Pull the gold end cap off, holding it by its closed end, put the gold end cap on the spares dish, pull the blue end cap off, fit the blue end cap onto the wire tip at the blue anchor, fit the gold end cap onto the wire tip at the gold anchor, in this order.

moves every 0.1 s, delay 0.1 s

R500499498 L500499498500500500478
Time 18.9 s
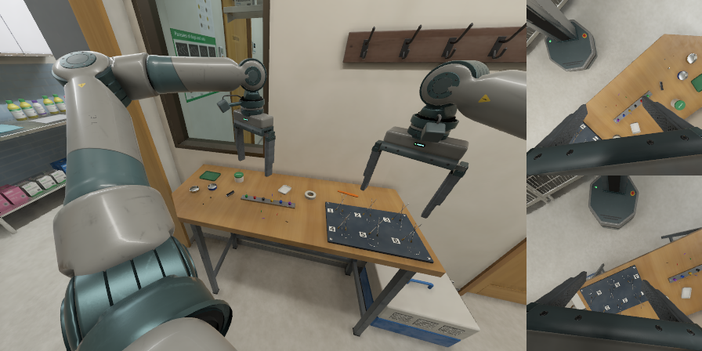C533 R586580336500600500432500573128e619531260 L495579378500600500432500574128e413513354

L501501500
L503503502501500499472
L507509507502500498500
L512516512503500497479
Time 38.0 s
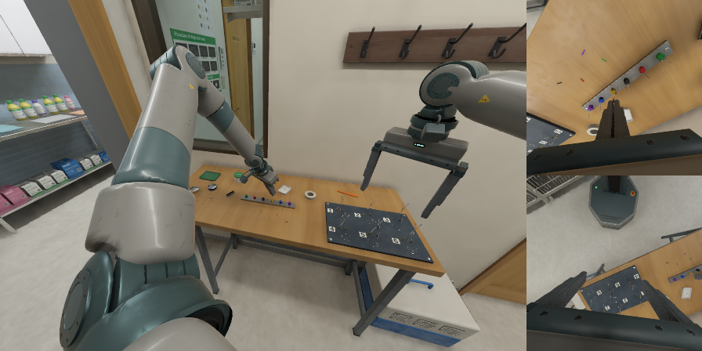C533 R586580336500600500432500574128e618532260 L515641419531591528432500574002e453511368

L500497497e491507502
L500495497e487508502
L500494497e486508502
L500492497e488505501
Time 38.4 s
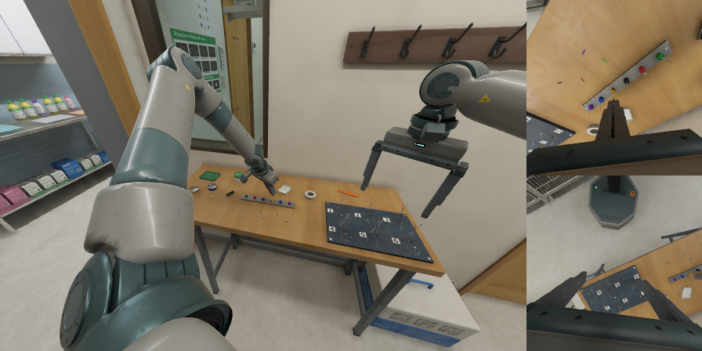C533 R586580336500600500432500574128e618531260 L515640419531591528432500574002e451512368

L500490498
L500490498
L500491498
L500493498
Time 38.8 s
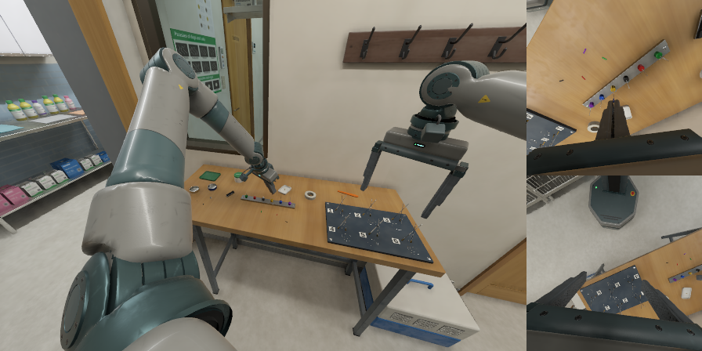C533 R586580336500600500432500574128e618532260 L515638419531591528432500574002e447512367

L500495498
hold
hold
hold
L502497497
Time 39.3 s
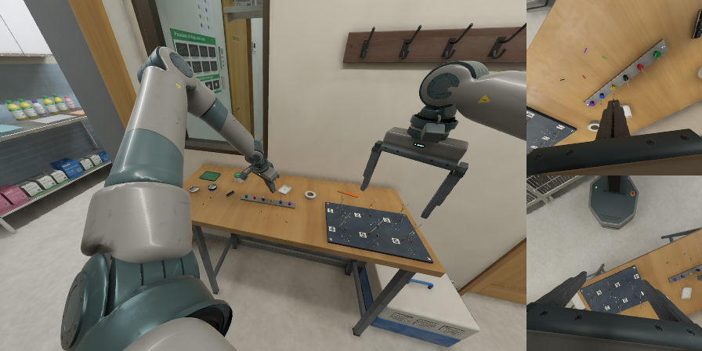C533 R586580336500600500432500574128e618532260 L515636419531591528432500574002e446512367

L505497497
L511496495
L516496494
L521497493e516503504
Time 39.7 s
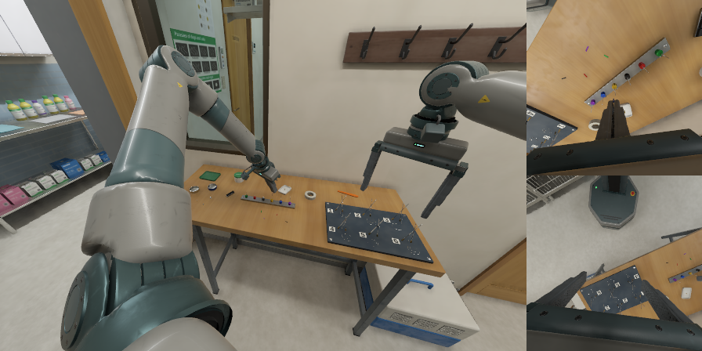C533 R586580336500600500432500574128e619532260 L517636418531591528432500574002e447511367

L523499492e512508506
L520502493e510510507
L517503494e511509506
L511503495
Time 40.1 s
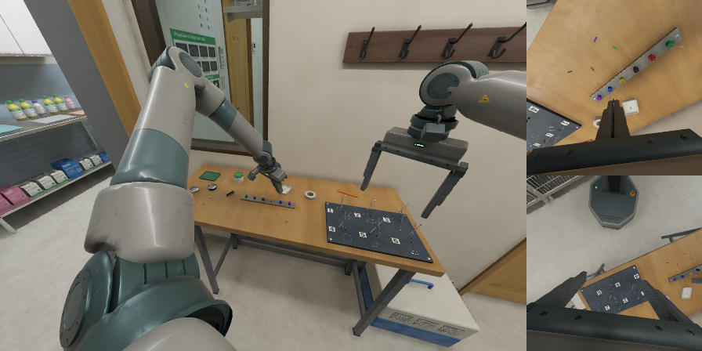C533 R586580336500600500432500574128e618532260 L524636416531591528432500574002e451512368

L506502496
hold
hold
hold
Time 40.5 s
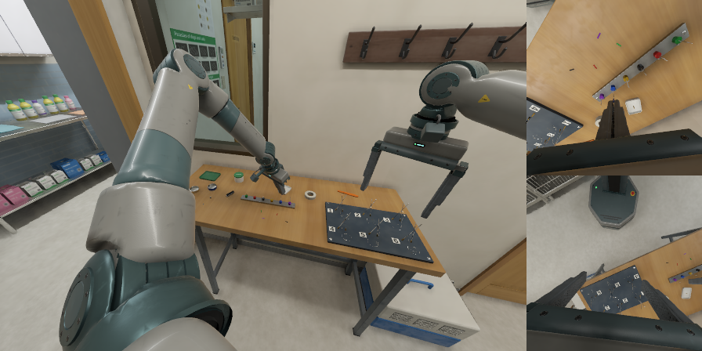C533 R586580336500600500432500574128e618531260 L526637416531591528432500574002e453513369

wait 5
L500500499
hold
L500501499
L500501498
L499502498
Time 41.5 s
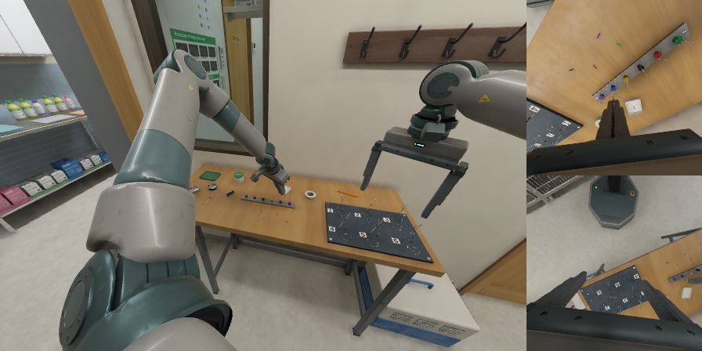C533 R586580336500600500432500574128e618531260 L526637416531591528432500574002e454513369

hold
L500502498
L500502498
L500503498
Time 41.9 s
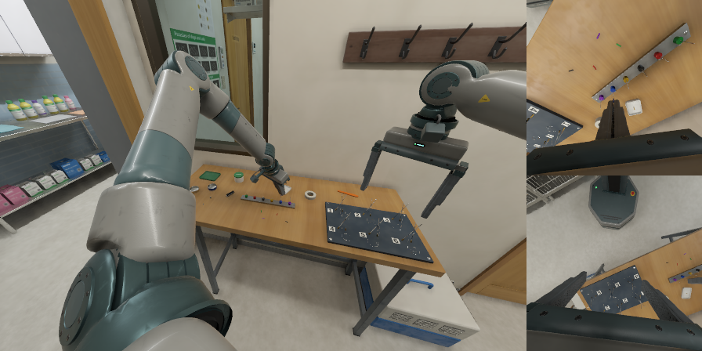C533 R586580336500600500432500574128e618531260 L526638416531591528432500574002e454514369

L500503498
L500503498
L500503498
L500504498
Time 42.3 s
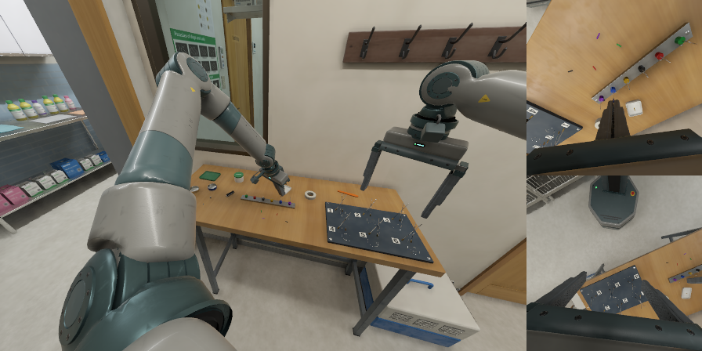C533 R586580336500600500432500574128e618531260 L526639416531591528432500574002e454514370

hold
L500503498
hold
hold
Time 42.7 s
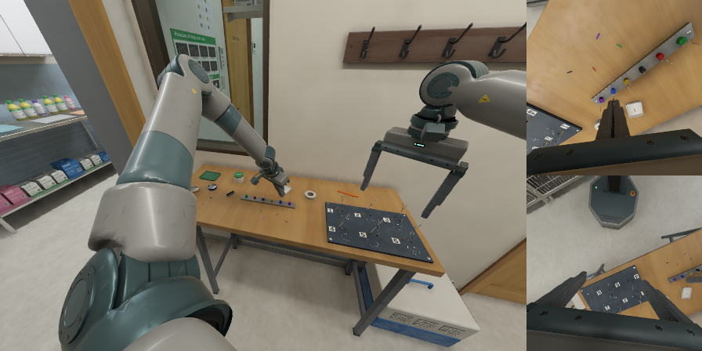C533 R586580336500600500432500574128e618531260 L526641416531591529432500574002e455515370

L500499498
hold
hold
hold
hold
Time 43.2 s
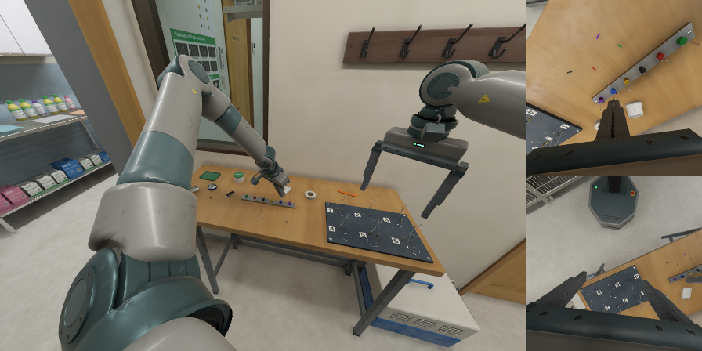C533 R586580336500600500432500574128e618531260 L526641416531591528432500574002e455515370

hold
L500499498500500500511
hold
hold
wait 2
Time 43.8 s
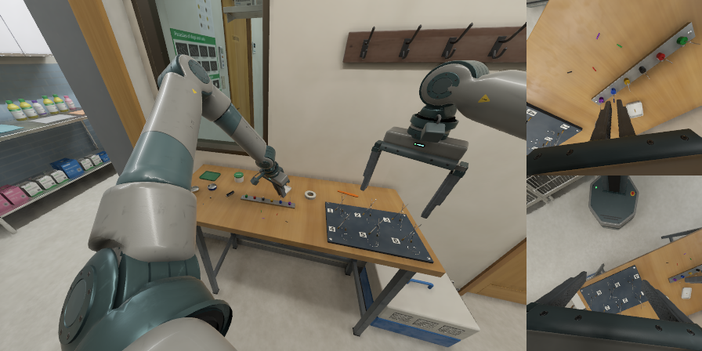C533 R586580336500600500432500574128e618531260 L526641416531591528432500574013e455515370

hold
L499497498
L499495498
L500491500
L502488503
L504485511
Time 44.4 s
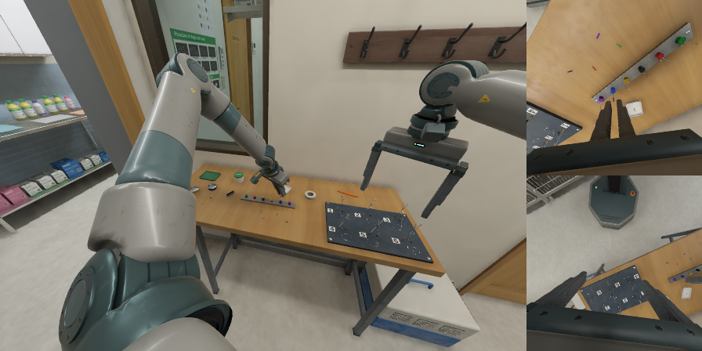C533 R586580336500600500432500574128e618531260 L526639416531591528432500574013e454515370

L506485520
L509489531
L512494539
L513504545
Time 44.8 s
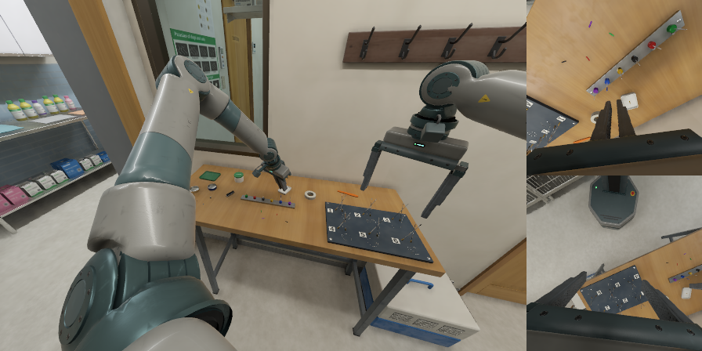C533 R586580336500600500432500574128e618531260 L528635424531591528432500574013e453516370

L514511546
L512519542
L510524535
L507525525
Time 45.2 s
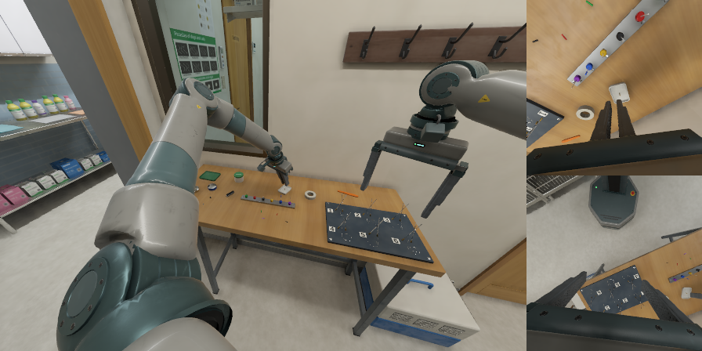C533 R586580336500600500432500574128e618531259 L532639438531591528432500574013e455527375

L505523516
L503517508
L502511504
L501505501
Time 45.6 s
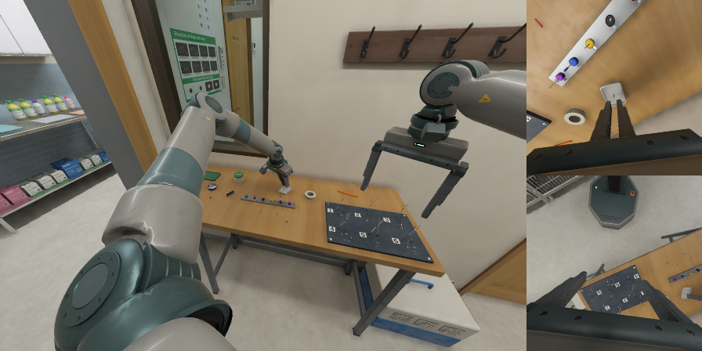C533 R586580336500600500432500574128e618531259 L534647444531591528432500574013e459536378

hold
L500500498501500500500
hold
hold
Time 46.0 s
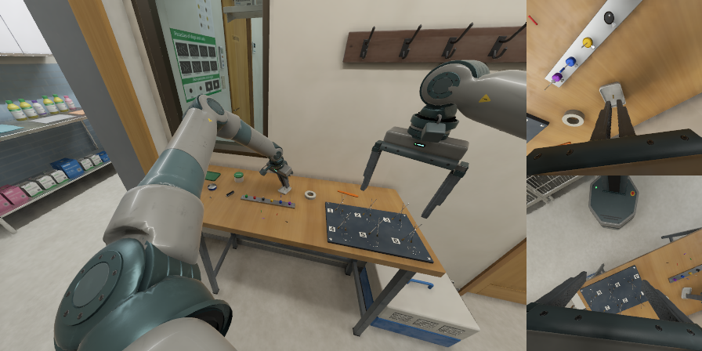C533 R586580336500600500432500574128e618531259 L534648444531591528432500574013e460538378

hold
hold
L500500499
L500502499
L500504499
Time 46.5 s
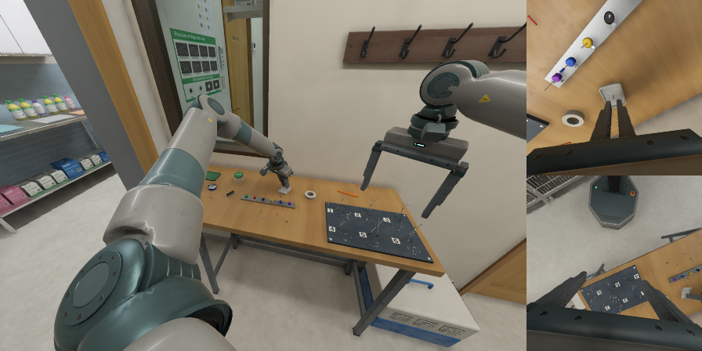C533 R586580336500600500432500574128e618531260 L534649444531591529432500574013e460538378

L500505498e508504501
L499505498e511502501
L499504498e512501501
L500502498
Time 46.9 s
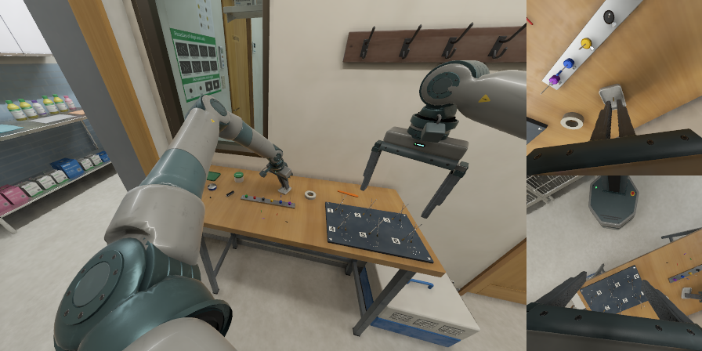C533 R586580336500600500432500574128e618531259 L534651444531591529432500574013e462538378

hold
hold
hold
L499499498500500500487
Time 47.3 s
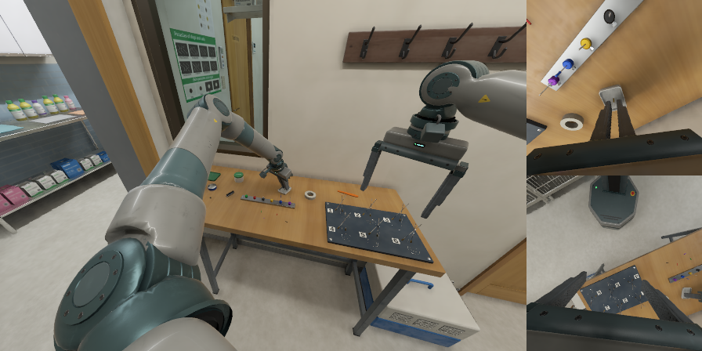C533 R586580336500600500432500574128e618531260 L534651444531591529432500574013e463537378

hold
hold
hold
hold
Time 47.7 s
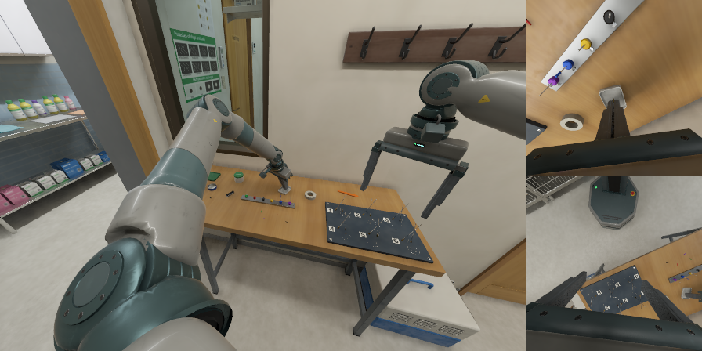C533 R586580336500600500432500574128e618531260 L534652444531591529432500574002e463538378

hold
L500496498
L499492497
L498483496
L496475493
L492466487
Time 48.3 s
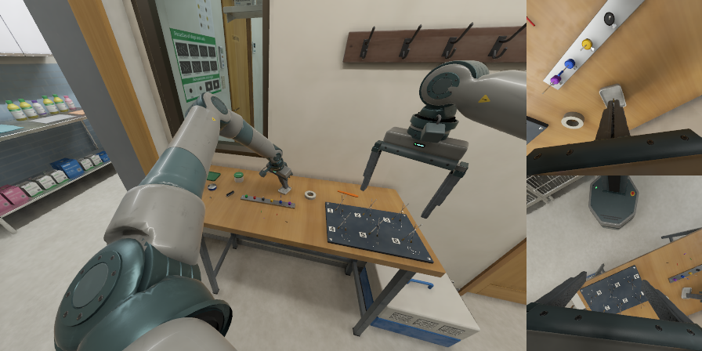C533 R586580336500600500432500574128e618531259 L533649444531591529432500574002e462536378

L487462481
L480462472
L475466465e475462484
L470476458
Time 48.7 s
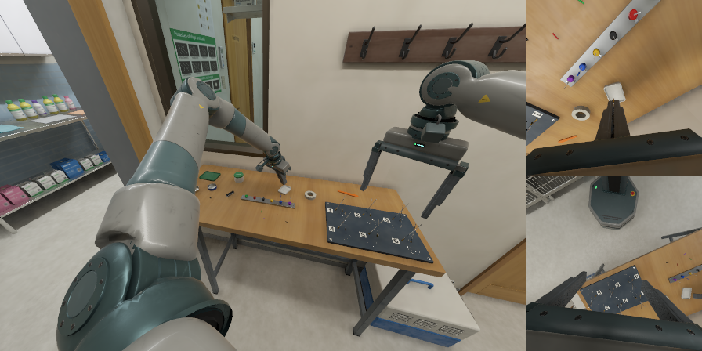C533 R586580336500600500432500574128e618531259 L529638438531590529432500574002e456527375

L468485455
L469495457
L473502462
L479507470
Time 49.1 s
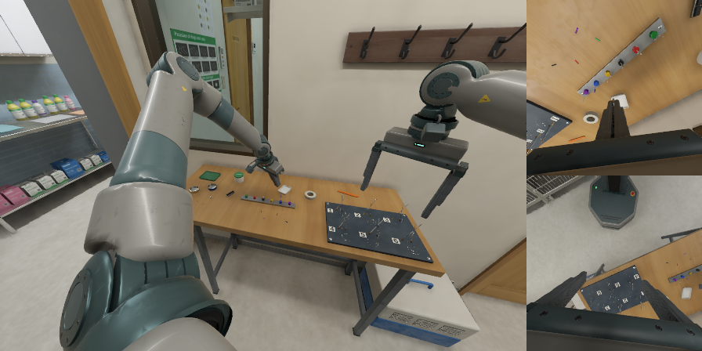C533 R586580336500600500432500574128e618532260 L520633425532590529432500574002e449514369

L486508479e506491496
L492507487e502500500
L497504493e497506503
L498502496e495508504
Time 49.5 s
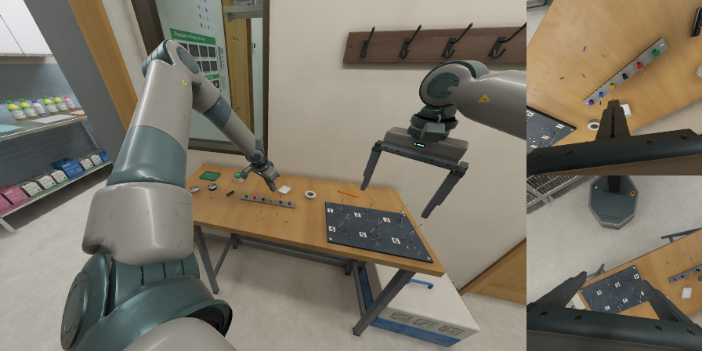C533 R586580336500600500432500574128e618531260 L515636419531591529432500574002e450509366

Le497506503
hold
hold
hold
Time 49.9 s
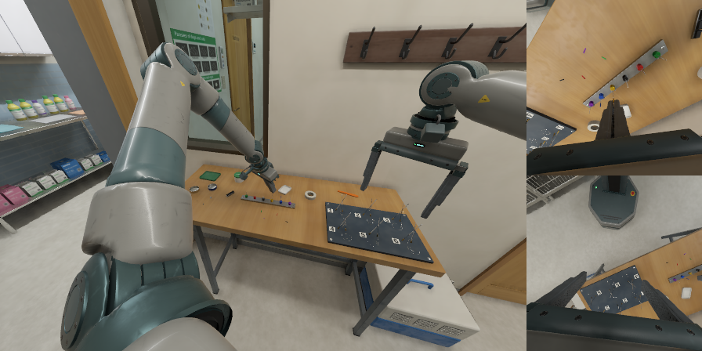C533 R586580336500600500432500574128e618532260 L515637419531591529432500574002e449510367

hold
L500499498
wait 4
L500500498
L500501498
L500502498e500506503
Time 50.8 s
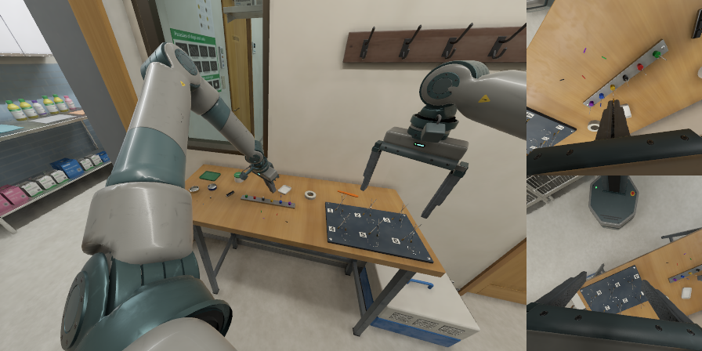C533 R586580336500600500432500574128e618531260 L515637419531591529432500574002e449510367

L500502498e496509504
L500502498e492511504
L500502498e491512505
L500502498e492511504
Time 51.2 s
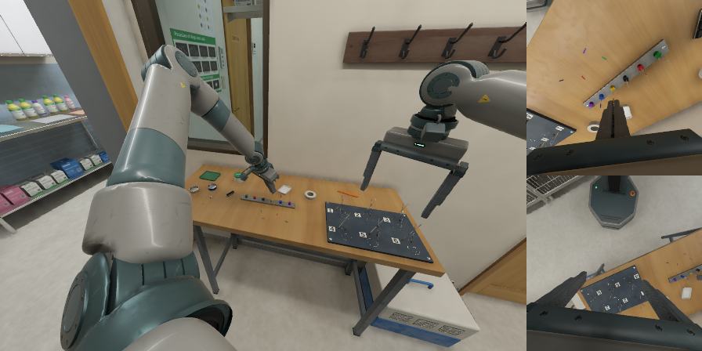C533 R586580336500600500432500574128e618531260 L515637419531591529432500574002e448511367

L499503498e496509504
L500503498e500507503
L500504498e503507504
L500503498
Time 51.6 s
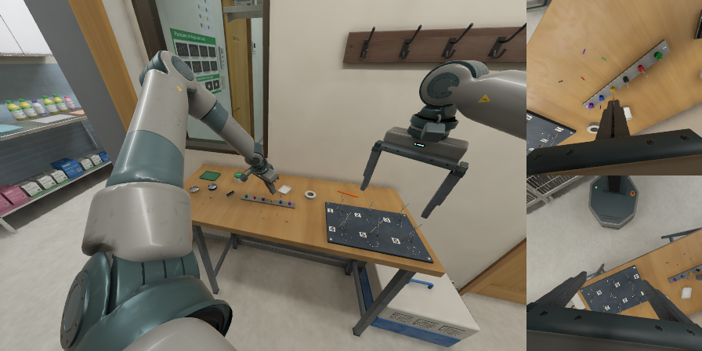C533 R586580336500600500432500574128e618531260 L515639419531591529432500574002e446514368

L500503498
L500503498
hold
L500501498
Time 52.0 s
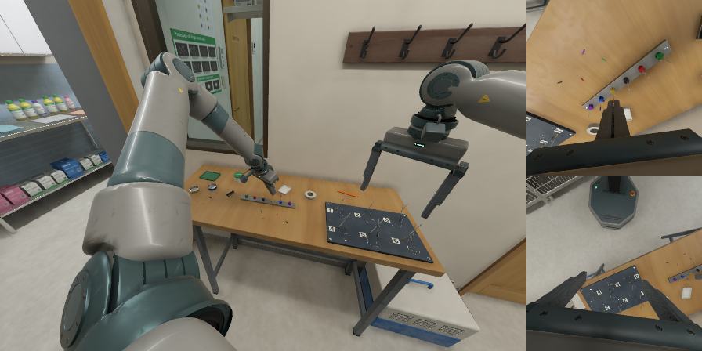C533 R586580336500600500432500574128e618532260 L515640419531591529432500574002e446514369

hold
hold
hold
L500500498
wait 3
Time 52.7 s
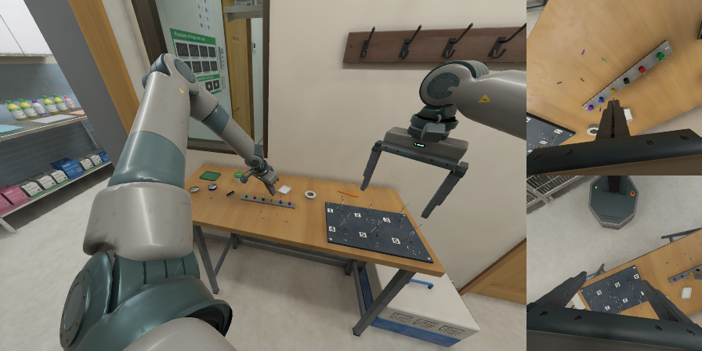C533 R586580336500600500432500574128e618532260 L515641419531591529432500574002e447515369

L500500498500500500511
hold
hold
L500499498
hold
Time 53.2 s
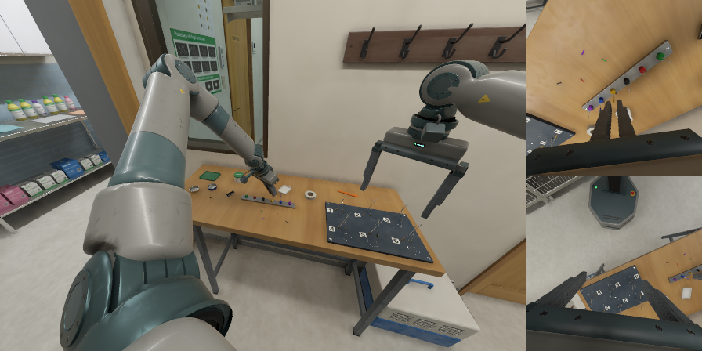C533 R586580336500600500432500574128e618532260 L515641419531591528432500574013e447515369

hold
L500497498
L500493498
L499486497
L498478496500500500523
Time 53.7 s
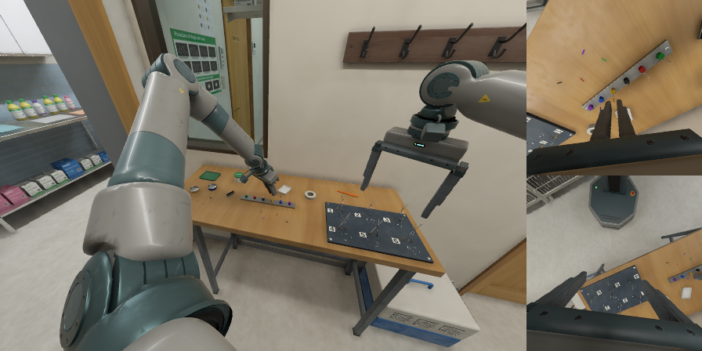C533 R586580336500600500432500574128e618531260 L515640419531591529432500574013e446515369

L495467493
L492458491500500500540
L489451488500500500540e471480480
L487448485500500500540e469479478
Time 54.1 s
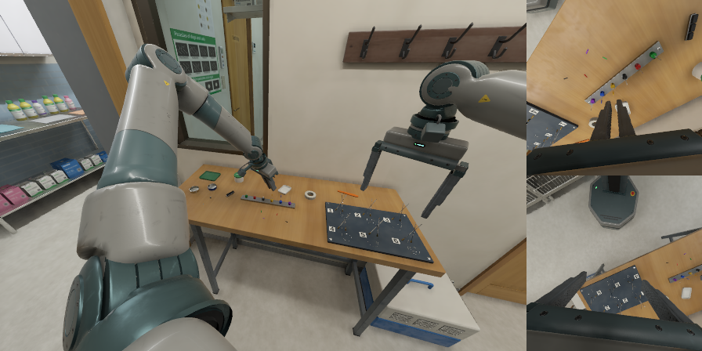C533 R586580336500600500432500574128e618531260 L513630417531591529432500574013e441511365

L486451484500500500540e470481478
L487457485500500500532e472486480
L489468488e479491485
L492478491e486495490
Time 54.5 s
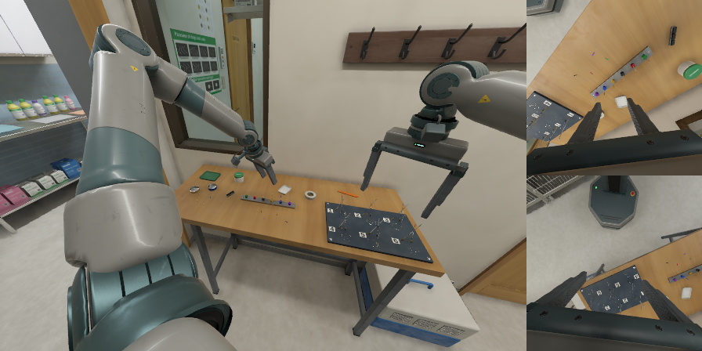C533 R586580336500600500432500574128e619532260 L509615413532590529432500574060e431504358

Le494499496
hold
L499497498
hold
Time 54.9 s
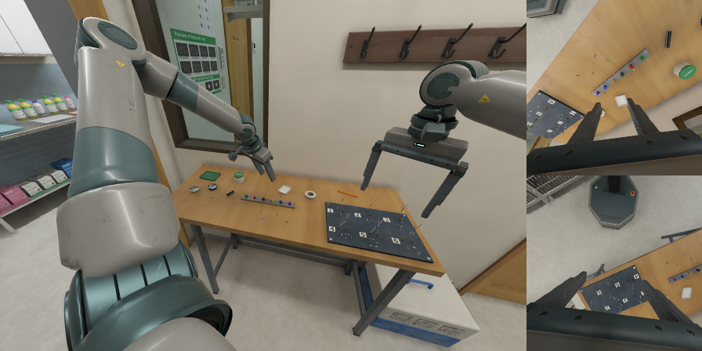C533 R586580336500600500432500574128e618532260 L508611412531590529432500574060e427502354

hold
hold
hold
hold
